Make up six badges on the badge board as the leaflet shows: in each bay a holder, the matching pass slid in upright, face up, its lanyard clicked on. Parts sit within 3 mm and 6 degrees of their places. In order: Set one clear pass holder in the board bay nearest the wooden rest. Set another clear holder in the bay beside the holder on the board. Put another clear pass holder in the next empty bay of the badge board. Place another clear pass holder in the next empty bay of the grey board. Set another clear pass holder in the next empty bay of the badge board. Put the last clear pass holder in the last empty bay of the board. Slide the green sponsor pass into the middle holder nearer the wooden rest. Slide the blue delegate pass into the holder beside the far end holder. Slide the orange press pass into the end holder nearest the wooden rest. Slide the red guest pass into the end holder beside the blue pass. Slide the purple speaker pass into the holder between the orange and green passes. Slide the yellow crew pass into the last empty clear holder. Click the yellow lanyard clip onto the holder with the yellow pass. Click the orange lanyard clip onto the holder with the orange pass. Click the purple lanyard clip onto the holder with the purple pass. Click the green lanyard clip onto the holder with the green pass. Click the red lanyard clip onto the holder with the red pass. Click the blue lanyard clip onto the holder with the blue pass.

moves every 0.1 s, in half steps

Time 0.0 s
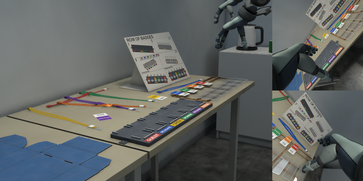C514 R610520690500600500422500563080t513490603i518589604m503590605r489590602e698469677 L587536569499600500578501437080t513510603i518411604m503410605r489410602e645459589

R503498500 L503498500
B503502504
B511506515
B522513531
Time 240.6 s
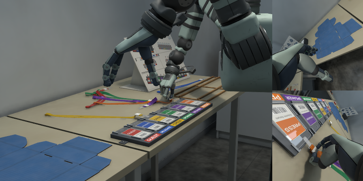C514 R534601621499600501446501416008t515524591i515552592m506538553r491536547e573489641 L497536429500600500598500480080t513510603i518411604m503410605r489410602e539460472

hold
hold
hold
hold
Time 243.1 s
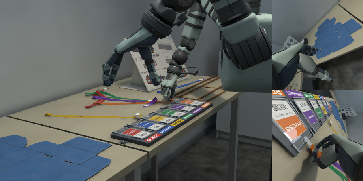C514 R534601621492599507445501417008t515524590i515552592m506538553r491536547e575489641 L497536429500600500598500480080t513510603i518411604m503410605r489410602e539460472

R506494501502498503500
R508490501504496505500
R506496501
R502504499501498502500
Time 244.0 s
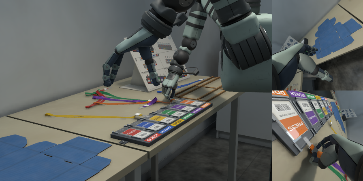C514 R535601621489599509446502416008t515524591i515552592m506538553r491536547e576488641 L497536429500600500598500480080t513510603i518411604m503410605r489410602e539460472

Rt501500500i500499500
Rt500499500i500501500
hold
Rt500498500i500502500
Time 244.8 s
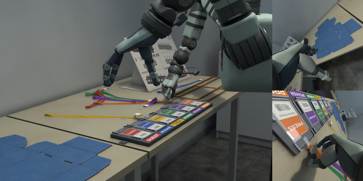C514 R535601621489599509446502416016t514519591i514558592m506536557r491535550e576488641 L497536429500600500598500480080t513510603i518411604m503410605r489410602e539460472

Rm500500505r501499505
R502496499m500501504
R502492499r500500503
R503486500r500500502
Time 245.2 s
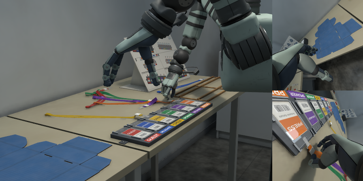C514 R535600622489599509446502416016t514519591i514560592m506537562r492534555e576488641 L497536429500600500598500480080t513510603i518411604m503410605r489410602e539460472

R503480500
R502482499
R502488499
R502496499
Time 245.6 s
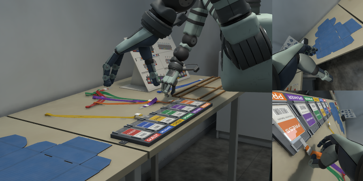C514 R535597622489599509446502416016t514519591i514560592m506537562r492534556e577485639 L497536429499600500598500480080t513510603i518411604m503410605r489410602e539460472

hold
hold
hold
R502486499i500499500
R502476499
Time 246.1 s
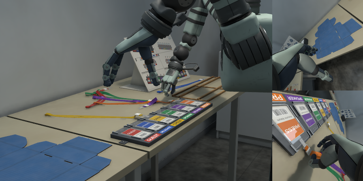C514 R535595622489599509446502416016t514519591i514559592m506537562r492534556e577484639 L497536429500600500598500480080t513510603i518411604m503410605r489410602e539460472

R502490499495502494500
R502516499489504486500
R498526501486504485500
R498524501489504488500
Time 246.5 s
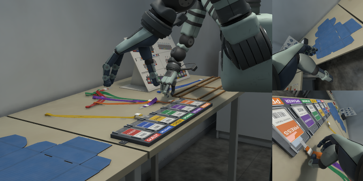C514 R535598621498600502445500417016t514519591i514559592m506537562r492534556e575486639 L497536429500600500598500480080t513510603i518411604m503410605r489410602e539460472

hold
hold
R503498498500500500500
hold
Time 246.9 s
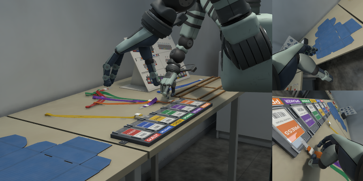C514 R535599621500600500444500417016t514519591i514559592m506537562r492534556e575488640 L497536429499600500598500480080t513510603i518411604m503410605r489410602e539460472

R500500500499500498500
R500502500494496492500
R502504499490492483500
R503504498486492478500
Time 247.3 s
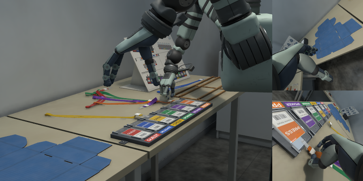C514 R535600621508600495447500415016t514519591i514559592m506537562r492534556e572489640 L497536429499600500598500480080t513510603i518411604m503410605r489410602e539460472

R502506499486492478500
R503510500492496486500
R503514500
R502512499
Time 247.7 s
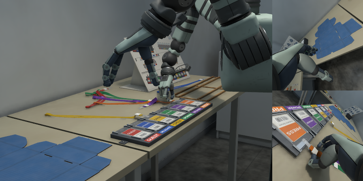C514 R536603621517598490449500414016t514519591i514559592m506537562r492534556e568493641 L497536429500600500598500480080t513510603i518411604m503410605r489410602e539460472

R502508499
hold
R502500499
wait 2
Rt500504500i500496500
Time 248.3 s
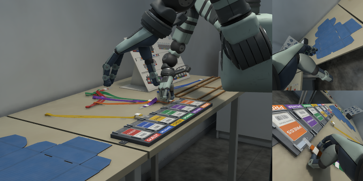C514 R535603621517598490449500414016t514519591i514559592m506537562r492534556e568494641 L497536429499600500598500480080t513510603i518411604m503410605r489410602e539460472

Rt501505500i501495500
Ri501495500
Ri501495500
Rt500502500i500495500
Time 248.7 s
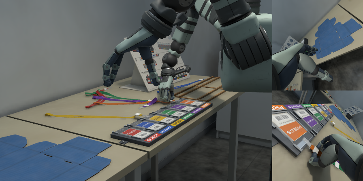C514 R535603621517598490449500414008t515524591i515553592m506537562r492534556e568494641 L497536429500600500598500480080t513510603i518411604m503410605r489410602e539460472

Rt500501500i500499500
Rt499500499i500498499
Rt500502498i501497498m500500498r500500498
Rt500503498i501496498m500500497
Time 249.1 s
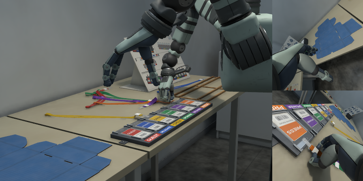C514 R535603621517598490449500414008t514524590i515551592m506537561r492534555e568494641 L497536429500600500598500480080t513510603i518411604m503410605r489410602e539460472

Rt501506498i501494498r500500497
Rt501507497i501493497m500500497
Rr500500498
Rm500500497r500500498
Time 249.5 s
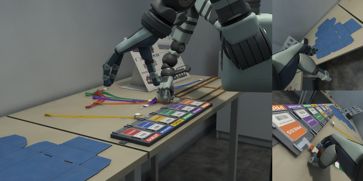C514 R535603621517598490449500414007t515524591i515551592m506537558r492534552e568494641 L497536429500600500598500480080t513510603i518411604m503410605r489410602e539460472

R502496499r500500498
R502488499
R507484500502500503500m500500498r500500498
R517484503505502506500
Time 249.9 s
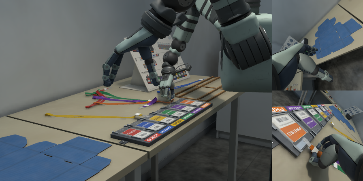C514 R536601621515598491449500414007t515524591i515551592m506537555r492534550e569492641 L497536429500600500598500480080t513510603i518411604m503410605r489410602e539460472

R526484505507504512500
R536482508510506517500m500501498r500501498
R538482507510506517500
R529484506510506513500
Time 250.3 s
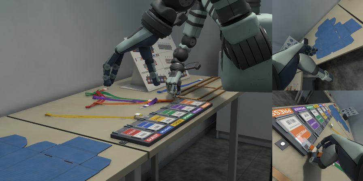C514 R543598623504600497445500416008t515524591i515551592m506538553r492535548e576486640 L497536429499600500598500480080t513510603i518411604m503410605r489410602e539460472

R507492500506504508500e520492500
R474502492r500501499
R456508488501500502500
R453510487
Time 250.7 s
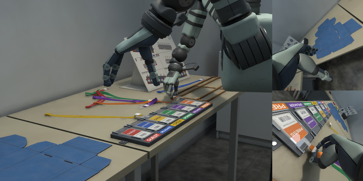C514 R537599622501600500444500417008t515524591i515551592m506538553r492536547e577487640 L497536429500600500598500480080t513510603i518411604m503410605r489410602e539460472

R467506489
R486500495
hold
hold
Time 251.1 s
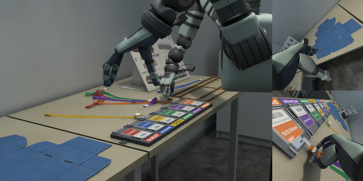C514 R534599621501600500444500417008t515524591i515551592m506538553r492536547e574488640 L497536429499600500598500480080t513510603i518411604m503410605r489410602e539460472

hold
R503502500501496504500
R504506502503494508500
R506510501
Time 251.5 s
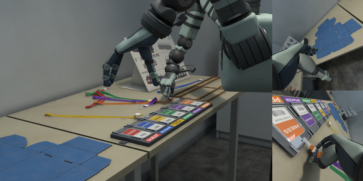C514 R534600621498600501446500416008t515524591i515551592m506538553r492536547e574489641 L497536429500600500598500480080t513510603i518411604m503410605r489410602e539460472

R504510499501498502500
hold
hold
R502500499
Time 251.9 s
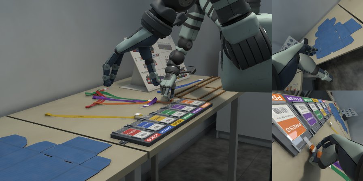C514 R534601621498600501447500415008t515524591i515551592m506538553r492536547e574490641 L497536429500600500598500480080t513510603i518411604m503410605r489410602e539460472

hold
hold
hold
hold
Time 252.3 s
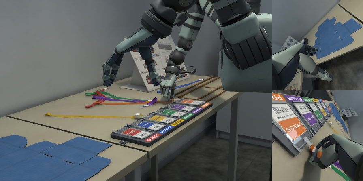C514 R534601621498600501447500415008t515524591i515552592m506538553r492536547e574490641 L497536429500600500598500480080t513510603i518411604m503410605r489410602e539460472

hold
R502496499508502507500
R500494497515502514500
R502494496520504517500
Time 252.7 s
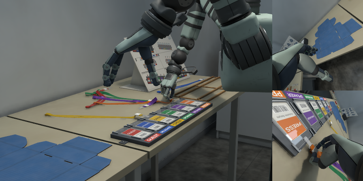C514 R534601621492599508446502416008t515524591i515551592m506538553r492536547e575488641 L497536429500600500598500480080t513510603i518411604m503410605r489410602e539460472

R502496496519504516500
R502500499512502509500
R500504500
hold
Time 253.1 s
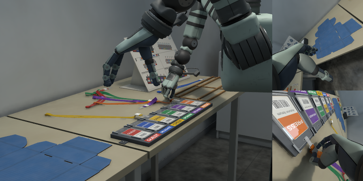C514 R534601621487598515444505417008t515524590i515552592m506538553r492536547e576487640 L497536429499600500598500480080t513510603i518411604m503410605r489410602e539460472

R502502499
hold
hold
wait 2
Rt500503499i501496498
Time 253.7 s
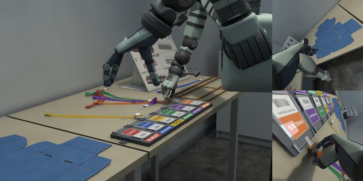C514 R534601621487598515444505417008t515525590i515552592m506538553r492536547e576487640 L497536429500600500598500480080t513510603i518411604m503410605r489410602e539460472

Rt501500500i500499500
Rt500499500i500501500
hold
Rt500498500i500502500
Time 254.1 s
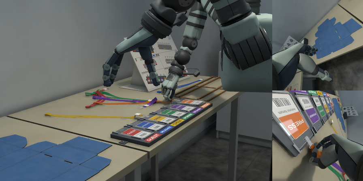C514 R534601621487598515444505417009t515524590i515552592m506538553r492536547e575488641 L497536429500600500598500480080t513510603i518411604m503410605r489410602e539460472

hold
Rt499494501i499506499m500499502r500499502
Rt499495500i499506499m500499505r500499504
Rt499497500m500498506r500498506
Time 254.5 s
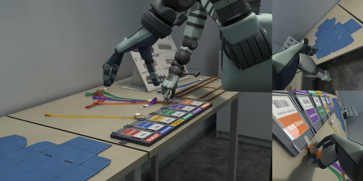C514 R534601621487598515444505417016t514519591i514557592m506537555r492535548e576488641 L497536429500600500598500480080t513510603i518411604m503410605r489410602e539460472

Rt500500499m500499506r500499505
R502496499t500501500m499500505r500499505
R503492500r500500503
R501486502
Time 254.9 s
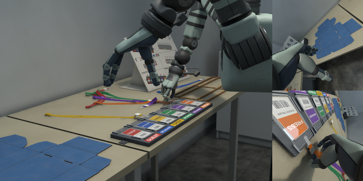C514 R534601621487598515444505417016t514519591i514559591m505536561r492534555e576487640 L497536429500600500598500480080t513510603i518411604m503410605r489410602e539460472

R501480502m500500501
R503480500
hold
hold
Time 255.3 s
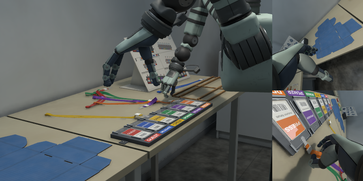C514 R534597622487598515444505417016t514519591i514559591m505536562r492534555e577484639 L497536429499600500598500480080t513510603i518411604m503410605r489410602e539460472

hold
hold
hold
R502500496494500492500t500501500
R502504496485498484500
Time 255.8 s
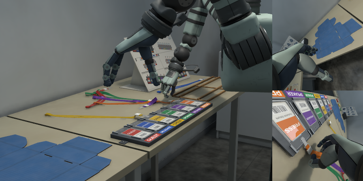C514 R534598621490599512444505417016t514519591i514559591m505536562r492534555e576484639 L497536429499600500598500480080t513510603i518411604m503410605r489410602e539460472

R500506497483498480500
R502506499483498480500
R503506500482498479500
R503506500482498479500
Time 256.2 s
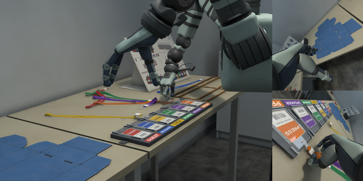C514 R535599621506600499446502416015t514520591i514559591m505536562r492534555e572487639 L497536429500600500598500480080t513510603i518411604m503410605r489410602e539460472

R503506500482498479500
R503506500484500482500
R502510499490500487500
R502514499
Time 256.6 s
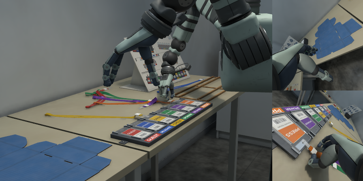C514 R535601620517598490447500415015t514520591i514559591m505536562r492534555e569492641 L497536429500600500598500480080t513510603i518411604m503410605r489410602e539460472

R502512499
R502508499
hold
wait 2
Rt500503500i500497500
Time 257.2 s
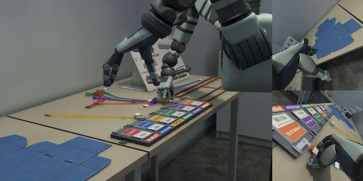C514 R535603620517598490447500415015t514520591i514559591m505536562r492534555e568494641 L497536429499600500598500480080t513510603i518411604m503410605r489410602e539460472

Rt500505500i500495500
hold
Ri500495500
Ri500495500
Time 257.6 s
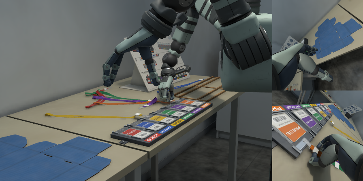C514 R535603620517598490447500415008t514525591i515554592m505536562r492534555e568494641 L497536429500600500598500480080t513510603i518411604m503410605r489410602e539460472

Rt500501500i500495500
Rt500502500i500495500
Rt500500499i500499499
Rt501503498i501497498m500500498r500500499
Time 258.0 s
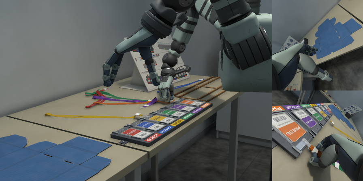C514 R535603620517598490447500415007t514524591i515552592m505536562r492534555e568494641 L497536429500600500598500480080t513510603i518411604m503410605r489410602e539460472

Rm500500497r500500498
Rt501505498i501495498
Rm500500497r500500498
Rt500506497i501494497m500500497r500500498
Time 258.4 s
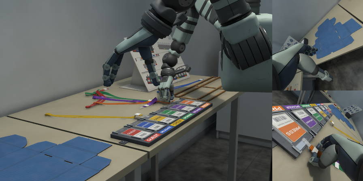C514 R535603620517598490447500415007t515524591i515551592m505536559r492534553e568494641 L497536429500600500598500480080t513510603i518411604m503410605r489410602e539460472

Rt500507497i501493497r500500498
Rm500500497r500500498
R502496499
R502488499m500500498r500500498
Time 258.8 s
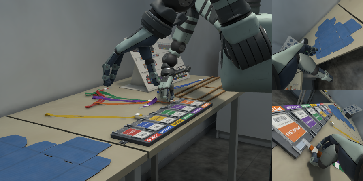C514 R535603620517598490447500415007t514524591i515551592m505537555r492534551e568494641 L497536429500600500598500480080t513510603i518411604m503410605r489410602e539460472

R498480501502500506500m500500498r500500498
R492474503508502514500
R480470507511504519500m500501498r500501498e526474495
R468468514515506521500
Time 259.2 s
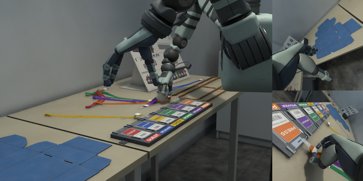C514 R532597622507600495445500416007t514524591i515551592m505537553r492534548e572489640 L497536429499600500598500480080t513510603i518411604m503410605r489410602e539460472

R455474521513504518500
R443484527507502510500
R445496526r500501499
R460502517
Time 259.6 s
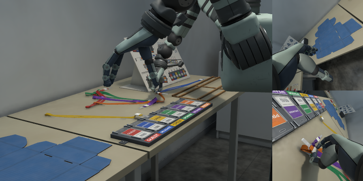C514 R520595627501600500444500417007t514524591i515551592m505538553r492535547e571489640 L497536429500600500598500480080t513510603i518411604m503410605r489410602e539460472

R491504504
R526506488
R549510476
R557510473
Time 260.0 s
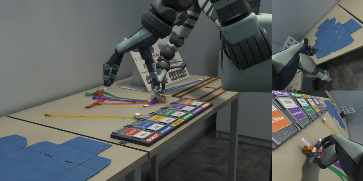C514 R526597624501600500444500417007t514524591i515551592m505538553r492536547e571489640 L497536429499600500598500480080t513510603i518411604m503410605r489410602e539460472

R552512476
R545510479
R533508483
hold
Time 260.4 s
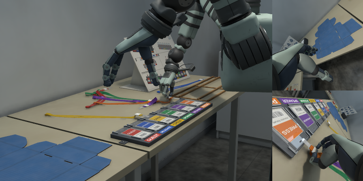C514 R534599621501600500444500417007t514524591i515551592m505538553r492536547e574488640 L497536429500600500598500480080t513510603i518411604m503410605r489410602e539460472

hold
hold
R483478507
R462458516500502500500
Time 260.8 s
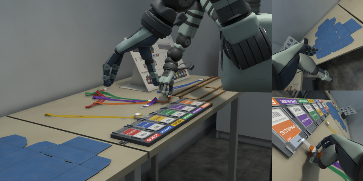C514 R531596622501600500444500417007t514524591i515551592m505538553r492536547e574487640 L497536429500600500598500480080t513510603i518411604m503410605r489410602e539460472

R436454528500506500500
R419464535500510500500
R408480541500514500500
R408492541500516500500
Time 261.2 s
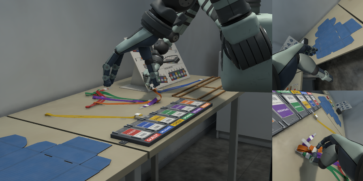C514 R514590629501600500437500422007t514524591i515551592m505538553r492536547e571487638 L497536429500600500598500480080t513510603i518411604m503410605r489410602e539460472

R407496542503518500500
R408496541503518500500
R405496540501518502500
R410498539500518500500
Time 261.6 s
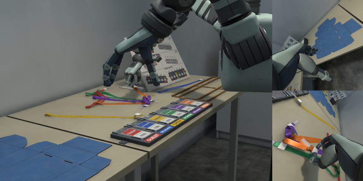C514 R493589638501600500428501431007t514524591i515551592m505538553r492536547e561495638 L497536429499600500598500480080t513510603i518411604m503410605r489410602e539460472

R423498534500516500500
R442498526501512502500
R471498514
R491496504501502502500
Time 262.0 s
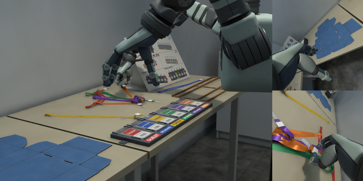C514 R483589643502600500423501436007t514524591i515551592m505538553r492536547e555502638 L497536429500600500598500480080t513510603i518411604m503410605r489410602e539460472

hold
hold
hold
hold
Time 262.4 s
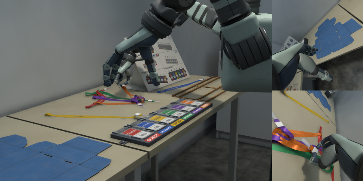C514 R483589643501600500423501436007t514524591i515551592m505538553r492536547e554502638 L497536429499600500598500480080t513510603i518411604m503410605r489410602e539460472

R520502490500492500500
R540506483500482500500
R552506476500476500500
R558508474500476500500e519486506
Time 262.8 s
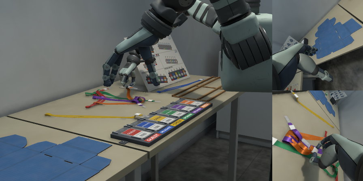C514 R491590639501600501432501427007t514524591i515551592m505538553r492536547e557499638 L497536429500600500598500480080t513510603i518411604m503410605r489410602e539460472

R561508472500476500500e521482505
R567510473500480500500e522480503
R569508472500486500500
R569508472
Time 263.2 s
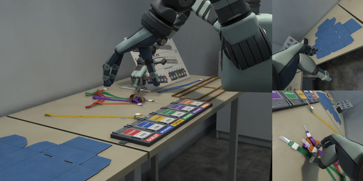C514 R505593634501600501442501419007t514524591i515551592m505538553r492536547e562495639 L497536429500600500598500480080t513510603i518411604m503410605r489410602e539460472

R565506474500498500500
R564506475
R565506474
R564506472
